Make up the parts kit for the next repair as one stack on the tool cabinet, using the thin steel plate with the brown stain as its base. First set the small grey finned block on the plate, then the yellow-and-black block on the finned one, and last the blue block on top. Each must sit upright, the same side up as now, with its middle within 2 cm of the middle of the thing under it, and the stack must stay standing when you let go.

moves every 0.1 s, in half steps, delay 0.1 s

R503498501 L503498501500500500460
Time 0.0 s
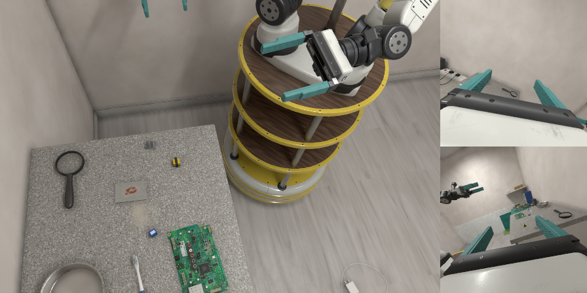C559 R468679478518507402402513483110e510606537 L534633375405507468468483593110e645587458

L496504502500500500460
L486512504499502498460
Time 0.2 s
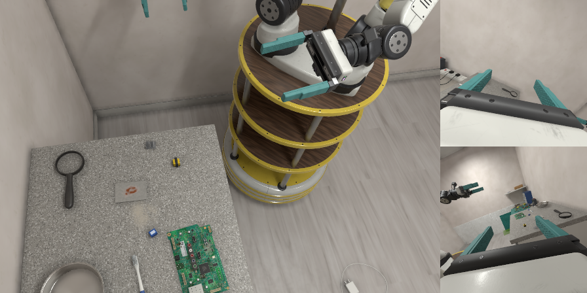C559 R468679478518507402402513483110e510606537 L534633375405507468468483593110e645587458

L467528509500502496500
L447546514499504494460
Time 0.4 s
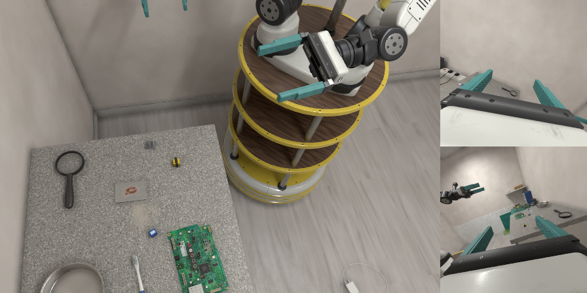C559 R468679478518507402402513483110e510606537 L531635375405508469468484593095e644587457

L434564515498506492463
L429574518499506487500
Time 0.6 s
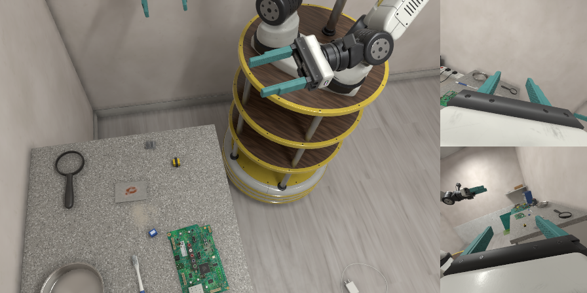C559 R468679478518507402402513483110e510606537 L524641377405511471470485594056e641586453

L427578518499508487500
L428580520499508487500
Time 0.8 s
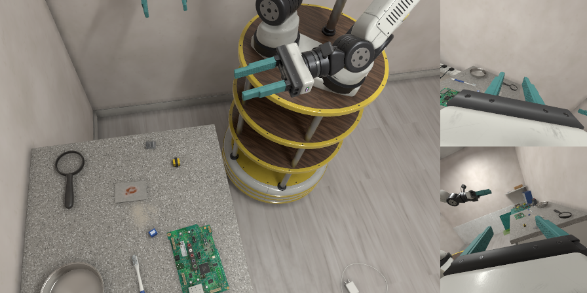C559 R468679478518507402402513483110e510606537 L516650379405515473471487595048e634586446

L431584519498508486500
L432584520498508486500
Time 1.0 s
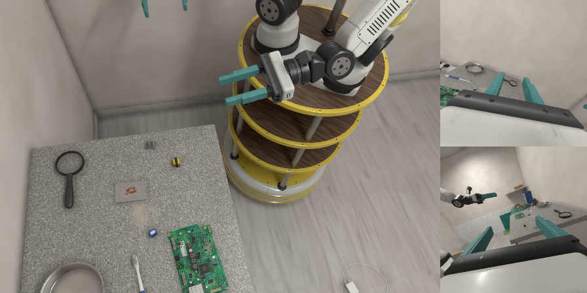C559 R468679478518507402402513483110e510606537 L508659381405520476474489596048e627587439

L433584518498508486500
L433586518498510486500
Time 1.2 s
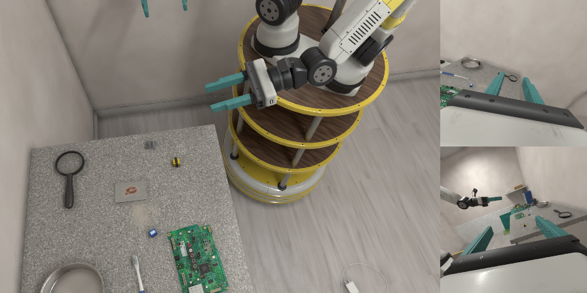C559 R468679478518507402402513483110e510606537 L500668383405525479476491597048e619589432

L435588517498510486500
L440588517498508486500
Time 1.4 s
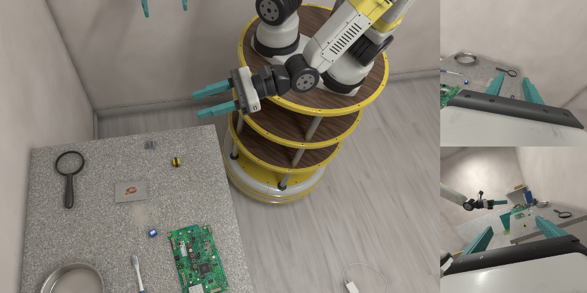C559 R468679478518507402402513483110e510606537 L492678385406530482479493598048e610591426

L440588517498508486500
L440590517500508485500
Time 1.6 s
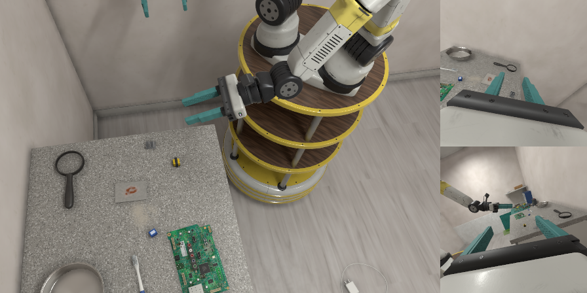C559 R468679478518507402402513483110e510606537 L485688387408535485482495598048e601595422

L441590514500508485500
L442590514498508486500
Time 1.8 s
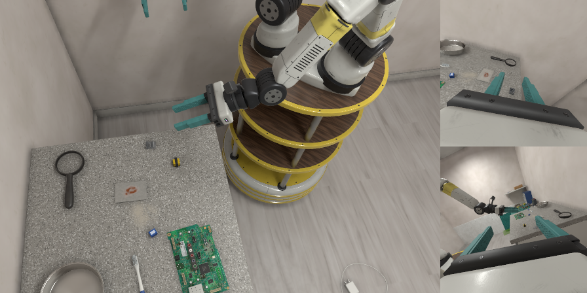C559 R468679478518507402402513483110e510606537 L478698388409540488485496599048e592600418

L444590513499506487500
L446590512497506488500
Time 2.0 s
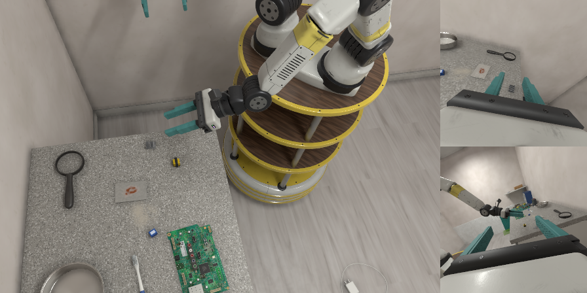C559 R468679478518507402402513483110e510606537 L471708390411545490488498599048e583606415

L453582508498506490500
L465568505498504492500
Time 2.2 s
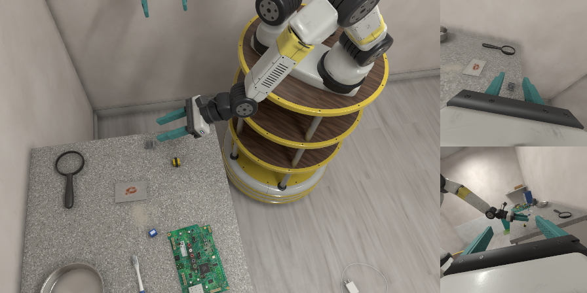C559 R468679478518507402402513483110e510606537 L465719391413549492491499600048e575612413

L478548504500502496500
L486530502
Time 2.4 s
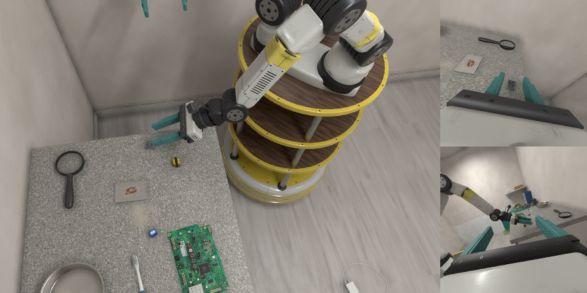C559 R468679478518507402402513483110e510606537 L461725391414551493492500600048e569617412

L494514501500500500500
hold
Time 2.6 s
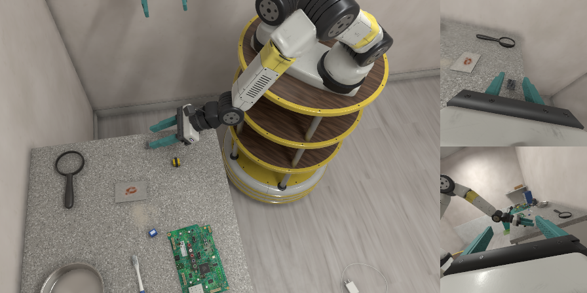C559 R468679478518507402402513483110e510606537 L460728392414551493492500600048e566620411

hold
hold
hold
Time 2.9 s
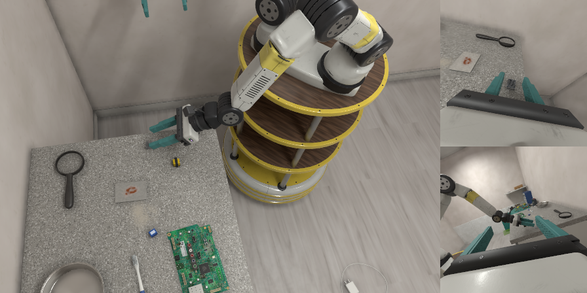C559 R468679478518507402402513483110e510606537 L460729392414551493492500600048e566621411

hold
L504496500
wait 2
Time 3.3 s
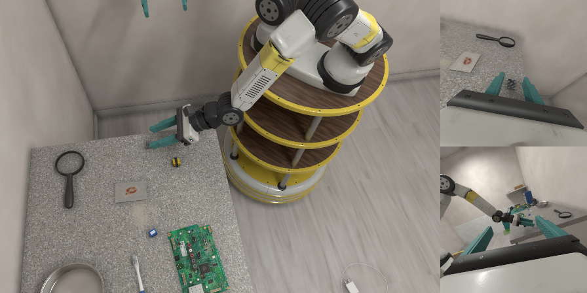C559 R468679478518507402402513483110e510606537 L460728391414551493492500600048e566621411

hold
L500506500
L497514499
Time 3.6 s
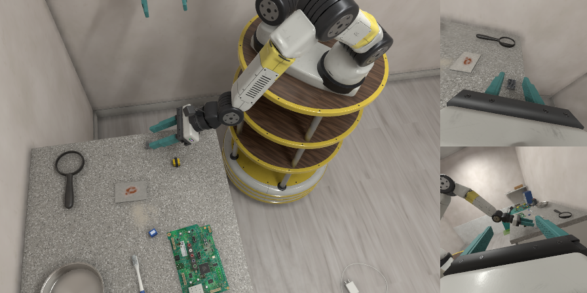C559 R468679478518507402402513483110e510606537 L460728391414551493492500600048e566621411

L493520499
L491522500
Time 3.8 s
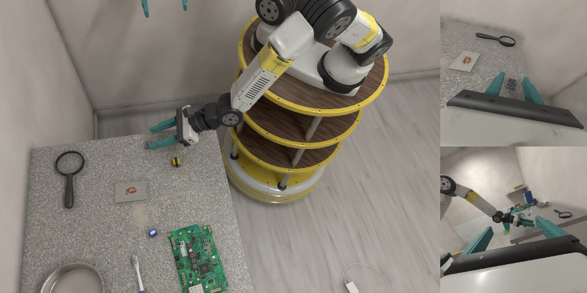C559 R468679478518507402402513483110e510606537 L459730391415551493492500600048e565622411

L491520500
L493516499
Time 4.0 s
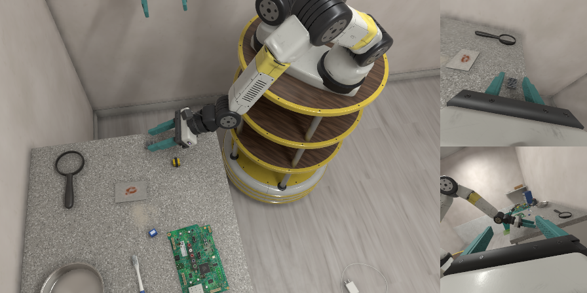C559 R468679478518507402402513483110e510606537 L458733391415551493492500600048e563624411

L496510500
L498504501498502501469
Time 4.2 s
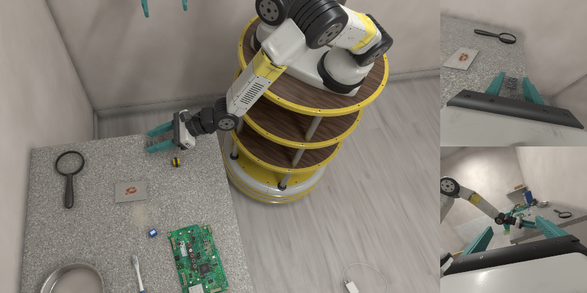C559 R468679478518507402402513483110e510606537 L457734391414551493492500600048e561626410

L501502502
L503502501500500500500
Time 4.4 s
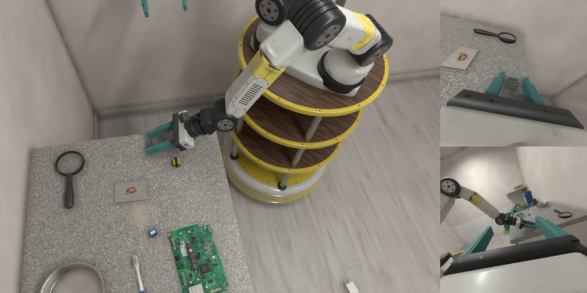C559 R468679478518507402402513483110e510606537 L456735391414551494493500600048e561627410

hold
hold
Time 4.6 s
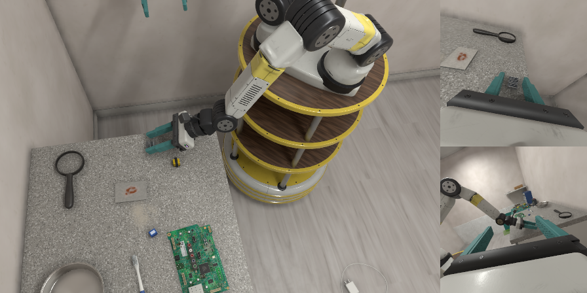C559 R468679478518507402402513483110e510606537 L456736391414551494493500600046e561627410

hold
hold
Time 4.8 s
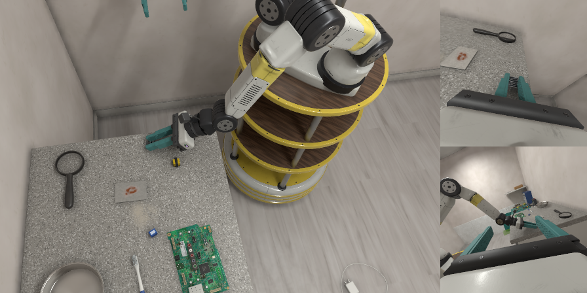C559 R468679478518507402402513483110e510606537 L456736391414551494493500600023e561627410

hold
L504490500
L503480497
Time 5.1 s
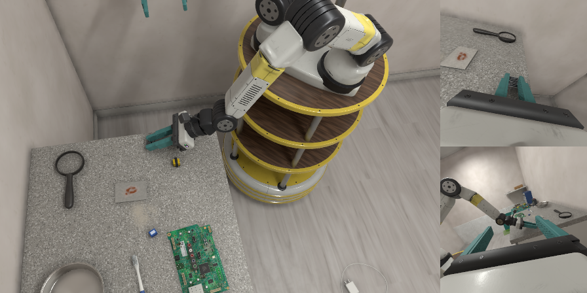C559 R468679478518507402402513483110e510606537 L456736391414551494493500600023e561627410

L498466486500498500500
L493456470500496500500
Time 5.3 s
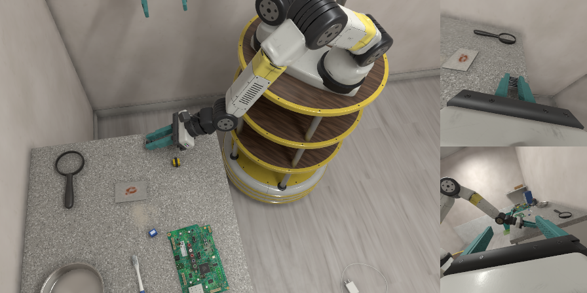C559 R468679478518507402402513483110e510606537 L456734390414551494493500600023e562626410

L490458445500494500500
L483466420500492500500
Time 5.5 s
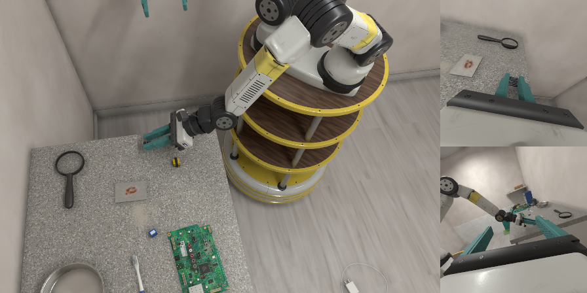C559 R468679478518507402402513483110e510606537 L455729386415552492491500600023e564624410

L480480405500492500500
L479492402500490500500
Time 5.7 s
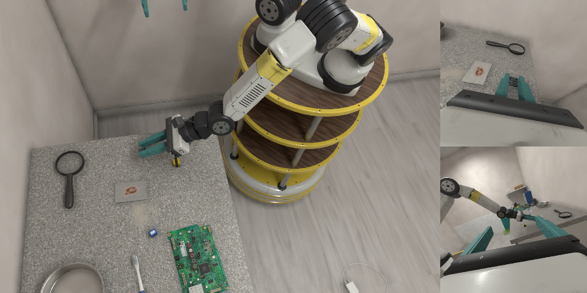C559 R468679478518507402402513483110e510606537 L452726377415552490488500599023e566625407

L480502404500490500500
L481508412500490500500e507556448
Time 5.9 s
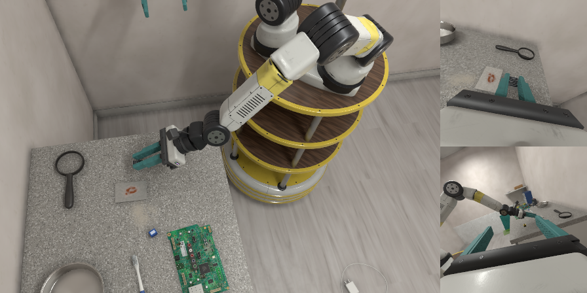C559 R468679478518507402402513483110e510606537 L450726366416552486484500599023e567629401

L487516429499492503500
L490518450499496503500
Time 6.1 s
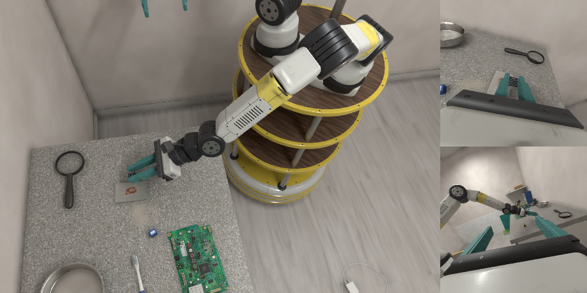C559 R468679478518507402402513483110e510606537 L447727356416552484481500598023e568634395

L495516469
L499512483500498500500
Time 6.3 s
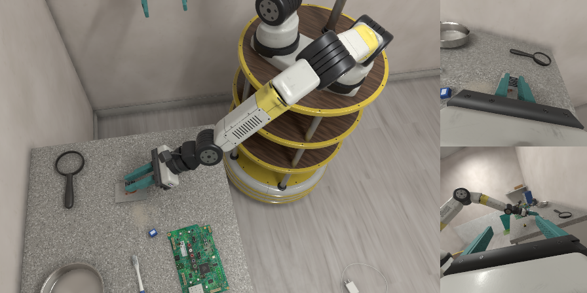C559 R468679478518507402402513483110e510606537 L446729352416552483480500598023e568640392

L502506495
hold
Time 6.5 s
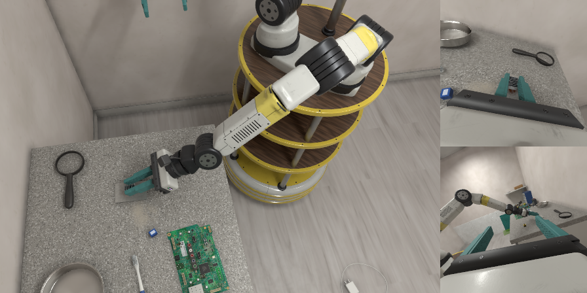C559 R468679478518507402402513483110e510606537 L446731350416552482479500598023e568642390

L503496501
hold
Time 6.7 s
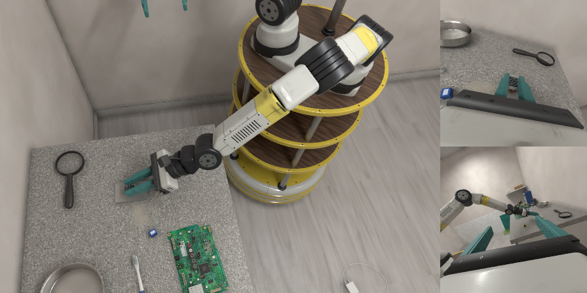C559 R468679478518507402402513483110e510606537 L446731350416552482479500598023e568642390

L503498501
L501502502
L502508504
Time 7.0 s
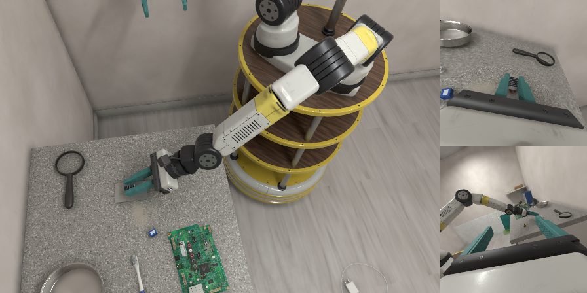C559 R468679478518507402402513483110e510606537 L446731350416552482479500598023e568642390

L502510504
L502510504
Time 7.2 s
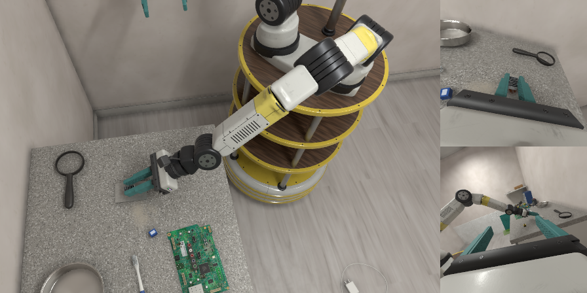C559 R468679478518507402402513483110e510606537 L446732350416552482479500598023e567643390

L503508501
L504506500
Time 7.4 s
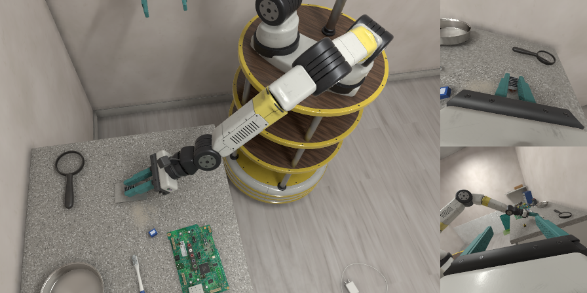C559 R468679478518507402402513483110e510606537 L445733350416552482479500598023e567643391

L503504501
L503502501499500503522
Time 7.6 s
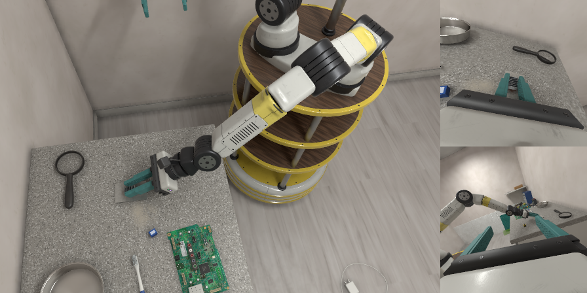C559 R468679478518507402402513483110e510606537 L446734350416552482479500598023e566644391

L503500501
L503500503500500500500
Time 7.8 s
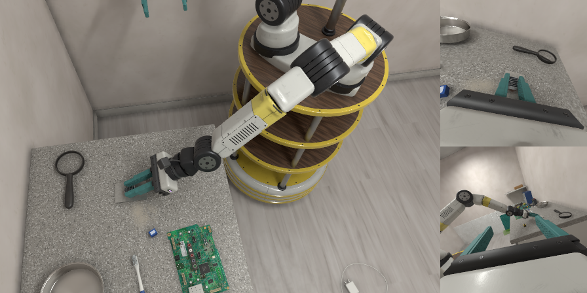C559 R468679478518507402402513483110e510606537 L446734350416551482479500598023e566644391

hold
hold
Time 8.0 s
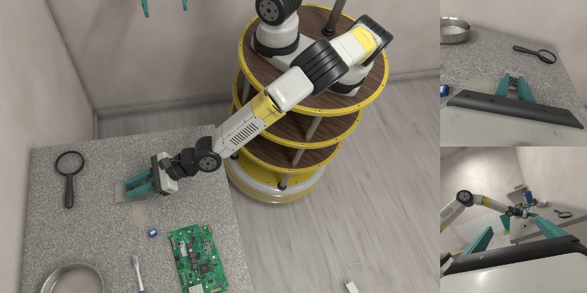C559 R468679478518507402402513483110e510606537 L446735350416551482479500598023e566644391

hold
hold
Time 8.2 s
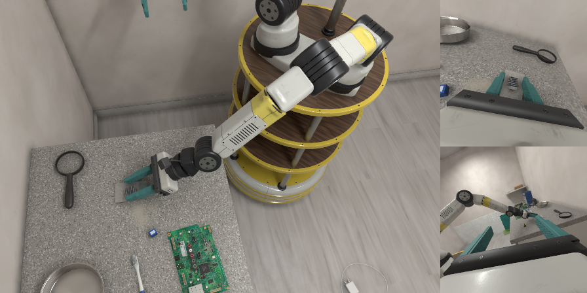C559 R468679478518507402402513483110e510606537 L446735350416551482479500598045e566644391

hold
L507490501500500500504
L513478505
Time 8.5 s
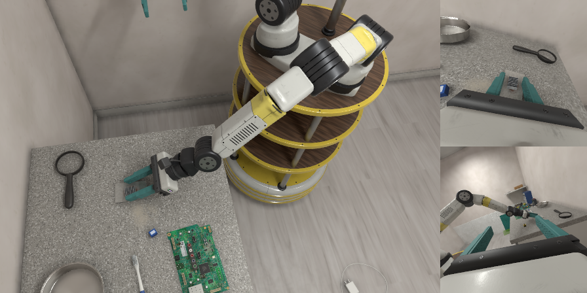C559 R468679478518507402402513483110e510606537 L446735350416551482479500598045e566644391

L527464512
L542456520
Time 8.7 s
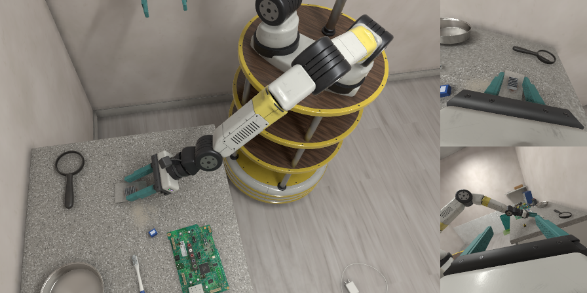C559 R468679478518507402402513483110e510606537 L447733351416551482479500598049e567642391

L561456536
L576462549
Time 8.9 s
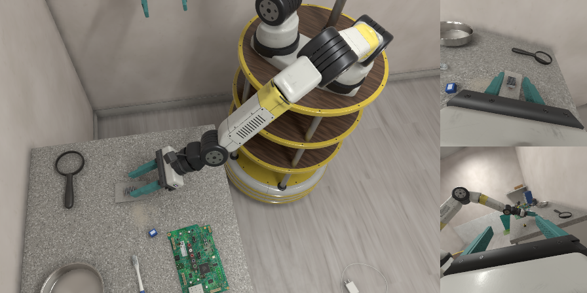C559 R468679478518507402402513483110e510606537 L451728352416551482479500598049e569636393

L583470556
L586480562502498499500
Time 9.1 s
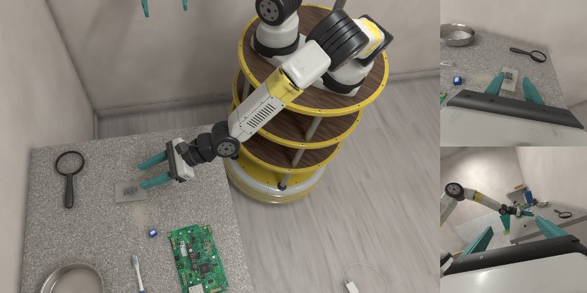C559 R468679478518507402402513483110e510606537 L459724358416551482479500598049e572627398

L584492562
L577502561
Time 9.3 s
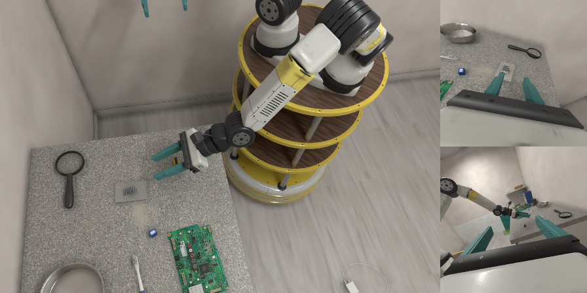C559 R468679478518507402402513483110e510606537 L468722364416551481478500598049e576619403

L559518552499500498500
L540530539
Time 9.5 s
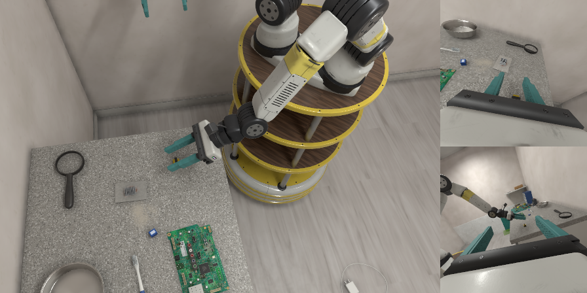C559 R468679478518507402402513483110e510606537 L476722370416551481478500598049e578614407

L519530522
L506522508
